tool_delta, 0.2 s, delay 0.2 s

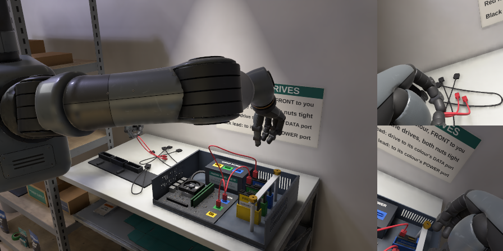R 211 358 856, -10 99 9, 73 2 69, 26, tips 17 26 124, 25 68 125, 6 68 125, -13 40 67. L -233 481 1219, 30 95 -4, -38 8 -92, 0, tips 18 -38 107, 24 -50 109, 6 -44 66, -13 -42 58. Base. Camera 636, -1 34 94, 100 3 0

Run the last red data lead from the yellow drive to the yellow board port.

R500500500500500500501t500499500i500500500m500500500r500500500 L533448459500500498500t500497499i500504498m500500500r500501501 B500500500
